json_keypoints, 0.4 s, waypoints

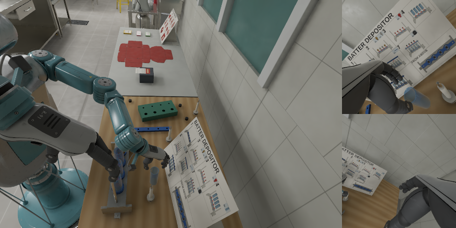R 553 -250 543, 0 0 -100, 100 0 0, 96, tips 15 -12 123, 21 106 124, 4 106 125. L 651 7 145, 0 0 -100, -90 -44 0, 54, tips 15 -12 125, 24 -81 125, 7 -82 125. Base. Camera 707 -406 856, -4 73 -69, 98 16 11
{"right": {"points": [552.8, -250.1, 662.6, 495.0, -249.7, 542.5, 611.0, -249.6, 542.7], "thumb": [15.0, -12.0, 123.1], "index": [21.2, 105.6, 124.3], "middle": [4.0, 106.3, 125.3]}, "left": {"points": [651.3, 6.7, 264.5, 617.4, -9.2, 144.6, 684.3, 23.2, 144.4], "thumb": [14.8, -12.2, 124.6], "index": [24.2, -81.1, 125.4], "middle": [6.8, -82.0, 125.3]}, "base": [0.0, 0.0, 0.000]}

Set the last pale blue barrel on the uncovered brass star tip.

{"right": {"points": [552.9, -250.1, 662.5, 495.0, -249.6, 542.5, 611.0, -249.6, 542.6]}, "left": {"points": [651.1, 6.6, 202.5, 617.3, -9.3, 82.6, 684.2, 23.0, 82.4], "thumb": [14.8, -13.1, 124.6], "index": [24.2, -81.3, 125.4], "middle": [6.8, -82.1, 125.3]}}
